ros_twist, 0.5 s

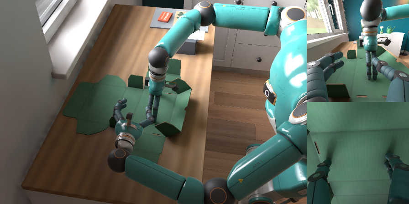R 558 -7 17, 5 0 -100, 6 100 0, 126, tips 0 -74 146, 12 73 146, -12 74 146. L 607 114 124, 0 -100 -4, -99 1 -15, 66, tips 0 42 142, 12 -42 143, -12 -41 143. Base. Camera 402 896 951, 13 -70 -71, -99 -17 -1

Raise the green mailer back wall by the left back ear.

right_twist: {linear: {x: 0.000, y: 0.000, z: 0.000}, angular: {x: 0.00, y: 0.00, z: 0.00}}
right_gripper: {position: 0.115}
right_thumb: {thumb_x: 0.000, thumb_y: 0.000, thumb_z: 0.000}
right_index: {index_x: 0.000, index_y: 0.000, index_z: 0.000}
right_middle: {middle_x: 0.000, middle_y: 0.000, middle_z: 0.000}
left_twist: {linear: {x: 0.145, y: -0.017, z: -0.004}, angular: {x: 0.10, y: 0.97, z: 0.49}}
left_gripper: {position: 0.067}
left_thumb: {thumb_x: 0.000, thumb_y: 0.000, thumb_z: 0.000}
left_index: {index_x: 0.000, index_y: 0.000, index_z: 0.000}
left_middle: {middle_x: 0.000, middle_y: 0.000, middle_z: 0.000}
cmd_vel: {linear: {x: 0.000, y: 0.000}, angular: {z: 0.000}}
